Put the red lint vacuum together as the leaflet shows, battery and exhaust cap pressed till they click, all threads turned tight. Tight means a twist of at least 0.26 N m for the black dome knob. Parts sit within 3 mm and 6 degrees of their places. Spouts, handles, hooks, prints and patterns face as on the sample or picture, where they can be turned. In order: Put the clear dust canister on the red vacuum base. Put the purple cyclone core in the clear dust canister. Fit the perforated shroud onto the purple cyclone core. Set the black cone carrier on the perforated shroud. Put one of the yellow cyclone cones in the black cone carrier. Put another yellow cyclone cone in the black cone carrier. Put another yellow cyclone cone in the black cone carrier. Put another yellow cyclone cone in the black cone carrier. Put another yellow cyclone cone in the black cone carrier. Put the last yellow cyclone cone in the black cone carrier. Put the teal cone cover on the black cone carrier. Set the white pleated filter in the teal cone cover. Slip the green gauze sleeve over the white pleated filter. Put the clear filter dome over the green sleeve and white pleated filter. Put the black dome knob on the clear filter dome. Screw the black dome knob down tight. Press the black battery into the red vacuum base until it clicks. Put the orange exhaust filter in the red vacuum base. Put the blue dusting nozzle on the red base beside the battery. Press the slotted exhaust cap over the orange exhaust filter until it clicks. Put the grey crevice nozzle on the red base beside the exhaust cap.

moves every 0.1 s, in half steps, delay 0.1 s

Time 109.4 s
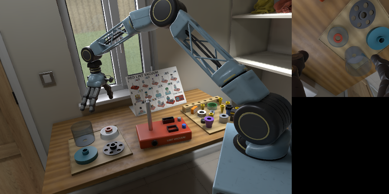C523 R422615509501600500455500410144t500415676i530625657m500582679r470625657e519508459

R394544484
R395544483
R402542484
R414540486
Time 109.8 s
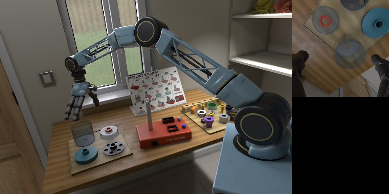C523 R400624505501600500455500410144t500415676i530625657m500582679r470625657e502527458

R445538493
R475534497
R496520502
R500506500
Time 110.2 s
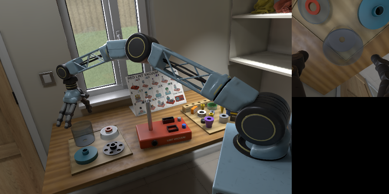C523 R393631504501600500455500410144t500415676i530625657m500582679r470625657e495536457

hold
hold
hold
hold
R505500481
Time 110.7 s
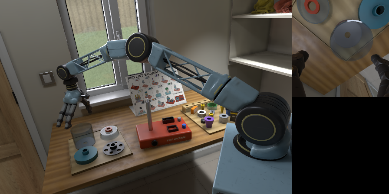C523 R393631504500600500456500410144t500415676i530625657m500582679r470625657e495535457

R509500464
R510498457
R509500464
R504502479
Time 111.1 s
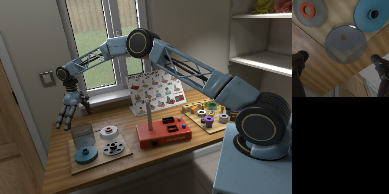C523 R394631498500600501456500410144t500415676i530625657m500582679r470625657e497530455

hold
R500500500
hold
R500502500
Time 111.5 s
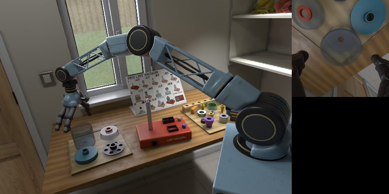C523 R394631496500600500456500410144t500415676i530625657m500582679r470625657e498528454

R500516500
R498532501
R499548503
R500552500t500502500m500499500
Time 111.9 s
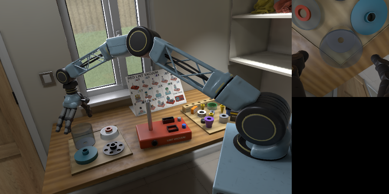C523 R394636496500600500456500410144t500415676i530625657m500582679r470625657e496531455

R502548499t500506500m500496500
R500536500t500509500m500493500
R500520500t500511500m500490500
Rt500509500m500490499
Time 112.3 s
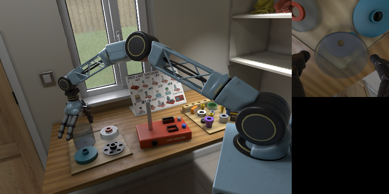C523 R394644496500600500456500410135t500420676i530625657m500578679r470625657e495534456

Rt500507500m500490500
Rt500505500m500501500
Rt500505500
Rt500497501i500499501m500494501r500499501
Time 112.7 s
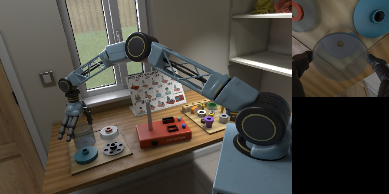C523 R394645496500600500456500410118t500429676i530625657m500571678r470625657e495534456

Rt500500501i500494505m500485501r500494505
Rt500503502i500493506m500480501r500493506
Rt500506501i500492506m500485500r500492506
Rt500511501i500492506m500485500r500492506
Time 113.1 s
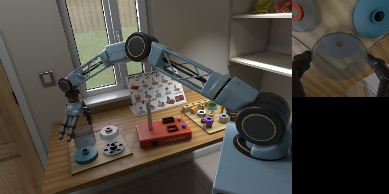C523 R394645496500600500456500410115t500427677i530621660m500565679r470620660e495534456

R500496500t500512501i500492506r500492506
R500478500i500492505m500485500r500492505
R502454499i500492505m500484500r500492505
R509424501i500492505r500492505e522466502
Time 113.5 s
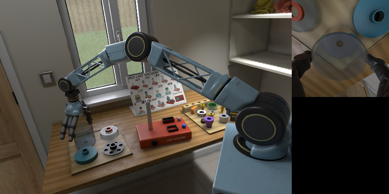C523 R394644496500600500456500410114t500428677i530611667m500565679r470611667e495534456

R517406499i500492505r500492505e530452500
R533400501498502501500i500492505r500492505e539436495
R549404499i500491504r500491504e550424490
R569412499499504498500e563418491
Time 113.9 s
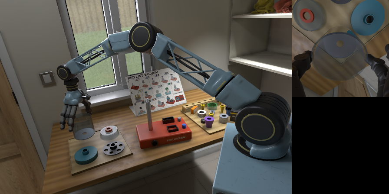C523 R399624496499600500455500411114t500428677i530601674m500565679r470601674e504519454

R582418500499504498500
R591422501499504498500
R593424500499504498500
R592426498499504498500
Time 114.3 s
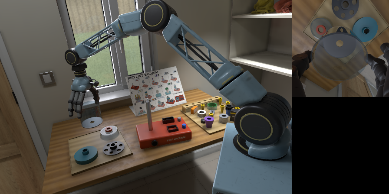C523 R416607496499600500453500412114t500428676i530595676m500565678r470595676e520501451

R594428497499504498500
R597430499499506498500
R600434500499506498500
R601440499499504498500
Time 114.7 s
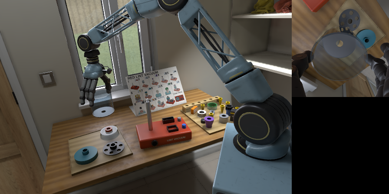C523 R433594495499600501450500413114t500428677i530595675m500565678r470595675e533490447

R604446500497504499500
R607450501499506498500
R608454500499506498500
R610458499499506498500
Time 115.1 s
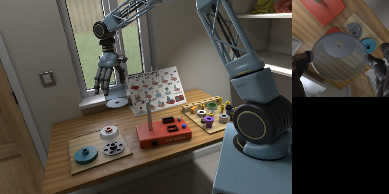C523 R454583495499600500447500415114t500428677i530595675m500565678r470595675e549478438

R613462501
R615466500499506498500
R610470499499506498500
R591490499
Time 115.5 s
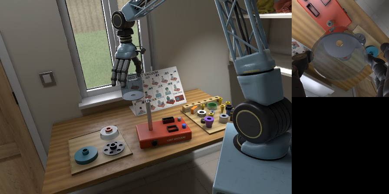C523 R477575495499600500444500417114t500428677i530595675m500565678r470595675e564470425

R565514501498502496500
R536532502498502496500
R516532502
R504520500
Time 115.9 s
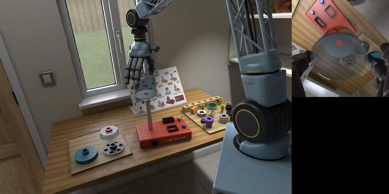C523 R492577495500600500442500418114t500428677i530595675m500565678r470595675e570467418

hold
hold
hold
R501514502
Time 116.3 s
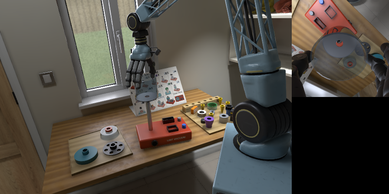C523 R492579495500600500442500418114t500428677i530595675m500565678r470595675e569467419

R501528502
R501532502
R500526500
R502524499
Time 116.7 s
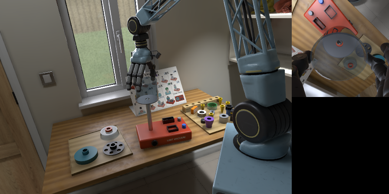C523 R493585495500600500442500418114t500428677i530595675m500565678r470595675e568468422

R500528500
R500542500
R500558500
R500572500
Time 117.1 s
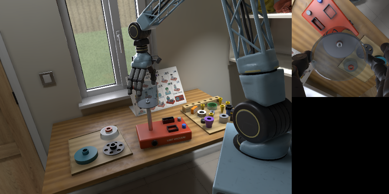C523 R493592495500600500442500419114t500428677i530595675m500565678r470595675e566469425

R500578500
R499582498
R502582499
R502582499501500502500
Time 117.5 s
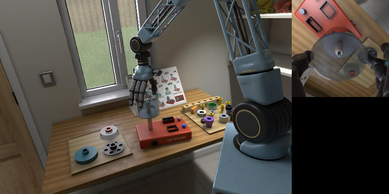C523 R493607495500600500442500419114t500428677i530595675m500565678r470595675e563472431

R502580499
R499572498
R499560498
R500544500
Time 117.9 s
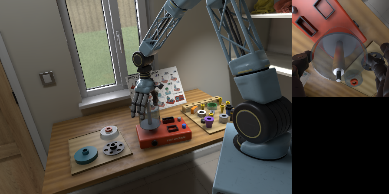C523 R493626495500600500442500419114t500428677i530595675m500565678r470595675e557478441

R500528500
R500512500
hold
hold
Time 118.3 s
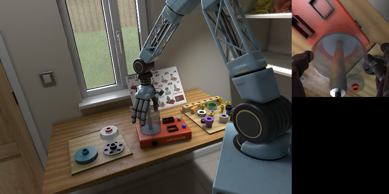C523 R493631495500600500442500419114t500428677i530595675m500565678r470595675e556479444

hold
R500502500t500508501i500499501m500488501r500499501
R500506500t500503500i500500501m500496500r500500501
Rt500499500i500500499m500501500r500500499
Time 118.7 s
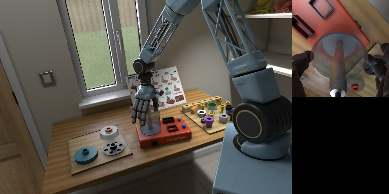C523 R493632495500600500442500419114t500428676i530595676m500565678r470595676e556479444

Ri500500499r500500499
Rt500499500
Rt500499500i500501500m500501500r500501500
Rt500497501i500502499m500503500r500502499
Rt500497501
Ri500505498m500503500r500505498
Rt500497500i500512494m500506500r500512494
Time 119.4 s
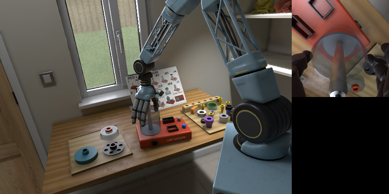C523 R493632495500600500442500419122t500423677i530596675m500569678r470596675e555479444

Rt500497499i500520489m500506500r500520489
hold
Rt500499499i500513491r500513491
Ri500510492r500510492
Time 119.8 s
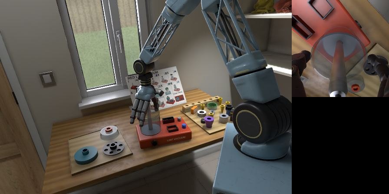C523 R493632495500600500442500419131t500421676i530615665m500575678r470615665e555479444

Rt500501500
R502498499t500502500i500505496r500505496
R505484496500502500500i500503498r500503498
R514474492500504500500
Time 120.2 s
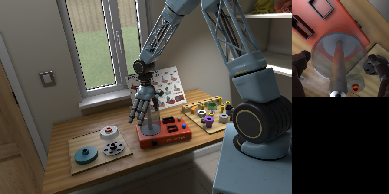C523 R493632495500600500442500419130t500421676i530623658m500575678r470623658e556479444

R540480477500510500500
R569496463500516500500
R590508451500522500500
R598514444500524500500t500501500m500499500
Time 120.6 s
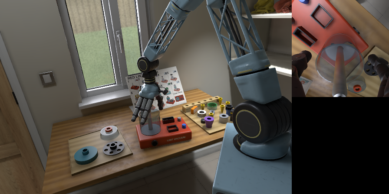C523 R500628491500600500437500423129t500422676i530623658m500575678r470623658e560475437

R601518445499526498500t500505500m500496500
R602518449499526498500t500508500m500492500
R599516457497524499500t500510500m500490500
R595516469497524499500t500509500m500489500
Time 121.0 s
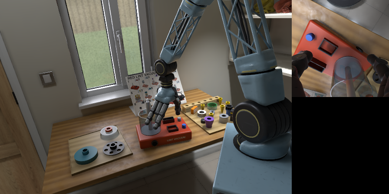C523 R521632479499600500424500436122t500426676i530623658m500571678r470623658e568470427

R592516486499526498500t500507500m500489500
R591518499499526498500t500506500m500489500
R589516515500524500500t500506500m500489500
R584516530500524500500t500507500m500489500
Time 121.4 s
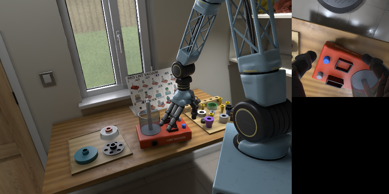C523 R543636475499600500412499452098t500435676i530623658m500557678r470623658e575468424

R582516546499524498500t500508500m500495500
R578518558499526498500t500509500m500495500
R578518572501526497500t500509500
R576516583501524497500t500509500
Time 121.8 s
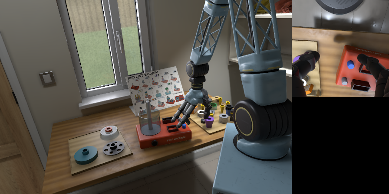C523 R560639485499600499405499469082t500443676i530623658m500549678r470623658e579470432

R573516587502524499500t500498500m500497500
R571518587502524499500t500502499i500499500m500491499r500499500
R567520578502522499500i500502498m500499500r500502498
R556524566501518497500t500504500i500502498r500502498
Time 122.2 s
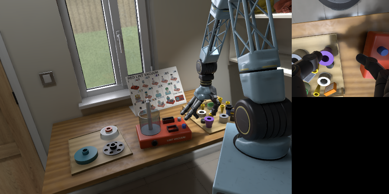C523 R575643503499600500401499486073t500447676i530621660m500543678r470621660e584476445

R535528542502512499500t500504500i500503497m500504500r500503497
R512530519502506499500i500505496r500505496
R502520504
hold
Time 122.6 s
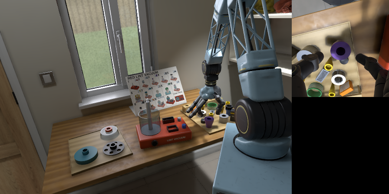C523 R582648511499600500400499494072t500450676i530620661m500546678r470620661e586479452

hold
R499500498
hold
hold
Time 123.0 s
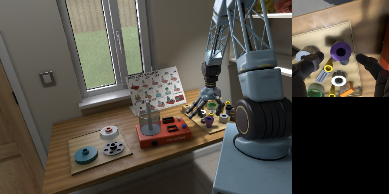C523 R582649511500600500400500494072t500451676i530623658m500546678r470623658e585480452

R500516500
R500532500t500502500i500501499m500498500r500501499
R500538500t500505500m500495500
R500530500t500509500m500491500
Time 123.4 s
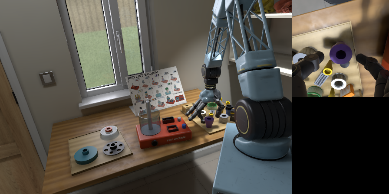C523 R582654511500600500400500494069t500452676i530623659m500545678r470623659e585482457

R501518497t500511500m500489500
Rt500501500m500499500
Rt500504499i500501499m500494499r500501499
Rt500507499i500497503m500489498r500497503
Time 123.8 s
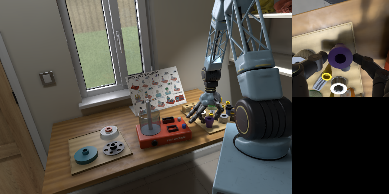C523 R582657510500600500400500494056t500459676i530622659m500538678r470622659e585484459

Rt500510498i500493506m500486497r500493506
Rt500500501i500503497m500501500r500503497
Rt500502500i500504496m500497500r500504496
Rt500505499i500501499m500492499r500501499
Rt500508498i500496503m500488497r500496503
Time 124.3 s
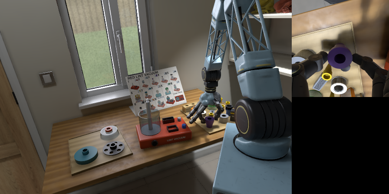C523 R582657510500600500400500494051t500461676i530620661m500535678r470620661e585484459

Ri500493505r500493505
Rt500508498i500493505m500488497r500493505
Ri500496503m500488498
Rr500499500
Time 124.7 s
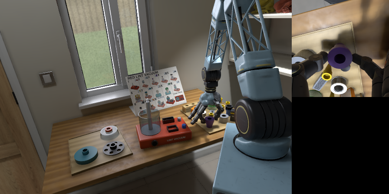C523 R582657510500600500400500494049t500462676i530608670m500534677r470608670e585484459

Rt500508499i500501499
hold
R500496500
R497480499i500497502
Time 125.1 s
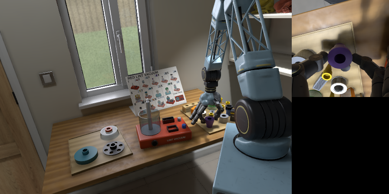C523 R582657510500600500400500494049t500462676i530607670m500534678r470602674e585484459

R495460498i500495503
R481436497
R467422494498502501500i500498501
R446416490498504501500i500499500r500506496
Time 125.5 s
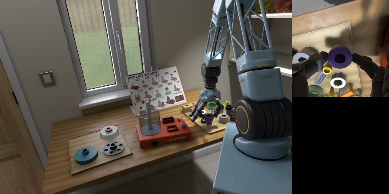C523 R580649510500600501400500494049t500462676i530604673m500534678r470602674e585479452

R430418488500504500500
R421420487500504500500i500498501
R418420486498504501500i500496502
R421420487498504501500
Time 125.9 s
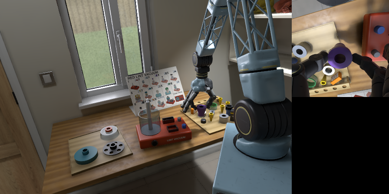C523 R565630508500600501400500497049t500462676i530602673m500534678r470603673e579470433

R419422488498504501500
R417426487500506500500i500497501
R414430486500506500500
R411436483498504501500
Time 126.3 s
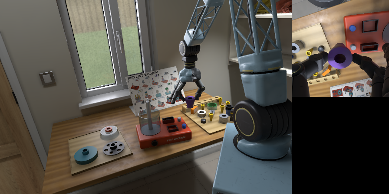C523 R550615505500600501400500500049t500462676i530598675m500534678r470603673e577468424

R407440485498504501500i500498501
R405446485498506501500
R402450483498506501500
R397454482498506501500
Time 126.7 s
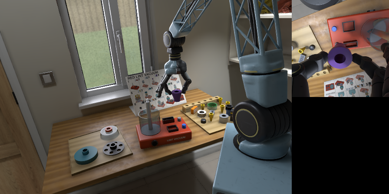C523 R531603502500600500400500504049t500462676i530596676m500534678r470603673e574466418

R398458484500506500500
R402462484
R412468487499504503500
R437480489499504503500
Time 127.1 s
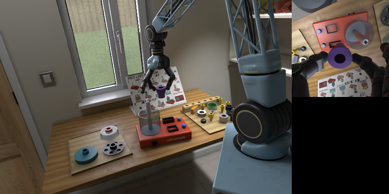C523 R510594499501600500400501508049t500462676i530595676m500534678r470603673e569467418

R462494492
R483500496
hold
hold
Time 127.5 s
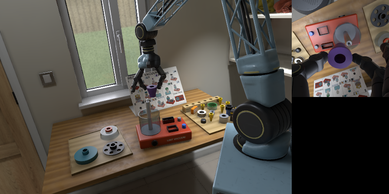C523 R500591497500600500400500510049t500462676i530595676m500534678r470603673e566467419

hold
R483500496
R465502493
R462508492e490508517
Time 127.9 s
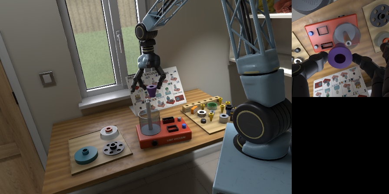C523 R498591497500600500400500510049t500462676i530595676m500534678r470603673e565468420

R474514494
R488522498
R495526498
R499526498
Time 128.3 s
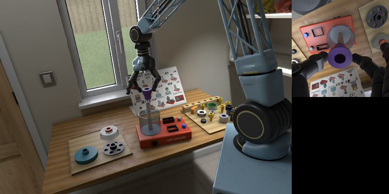C523 R493594496500600500400500510049t500462676i530595676m500534678r470603673e564469423

R500524500
R500528500
R500540500
R500556500
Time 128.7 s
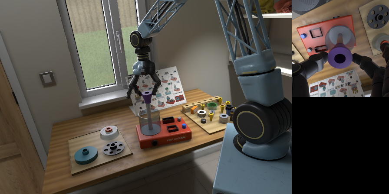C523 R493601496500600500400500510049t500462676i530595676m500534678r470603673e562471426

R500570500
R500578500
R502578499
R502568499
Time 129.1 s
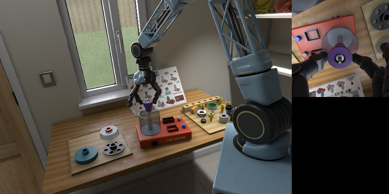C523 R493614496500600500400500510049t500462676i530595676m500534678r470603673e558473431

R500556500
R500542500
R500528500
R500512500
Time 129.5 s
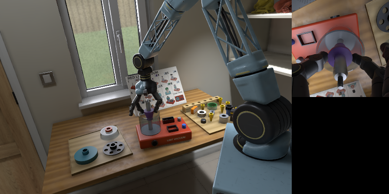C523 R493626496500600500400500510049t500462676i530595676m500534678r470603673e554477438

hold
hold
R500502500t500506499m500490498r500504498
R500506500t500502500m500497500r500501499
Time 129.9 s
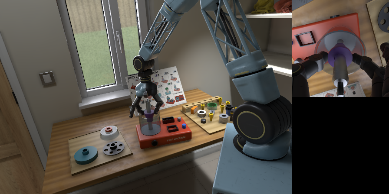C523 R493628496500600500400500510049t500462676i530595676m500534678r470603673e553478438

Rt500499500m500501500r500501500
Rr500499501
Rt500499500m500501500r500496503
Rt500499500
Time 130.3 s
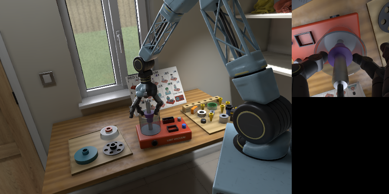C523 R493629496500600500400500510052t500460676i530595676m500536678r470604673e553478439

Rt500497500i500504498m500503500r500502499
Rt500494500i500512493m500506500r500510494
Rt500495500i500517491m500505500r500512492
Rt500498500i500519488r500516489
